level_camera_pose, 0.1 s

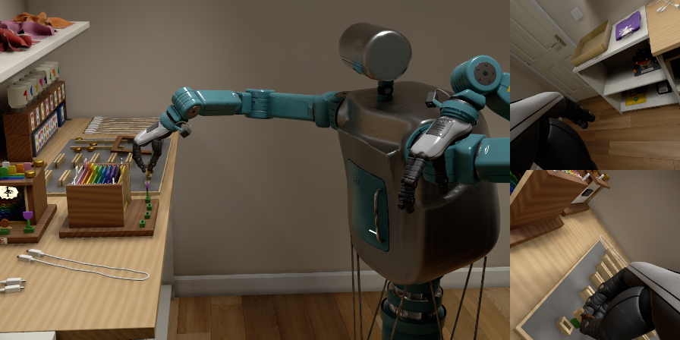R -303 569 1864, -8 98 17, -99 -7 -7, 0, tips 15 40 124, 23 54 126, 6 54 126. L 297 392 1122, 0 100 0, 73 0 68, 96, tips 15 12 123, 21 -106 124, 4 -106 125. Base. Camera 638, 0 30 96, 100 -1 0
R424642716492598517401493493000t500500500i500500500m500500500 L574598530500600500573500568096t500500500i500500500m500500500 B500500500

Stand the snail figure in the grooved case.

R424642715491598517401493493000t502514494i498492497m499492496
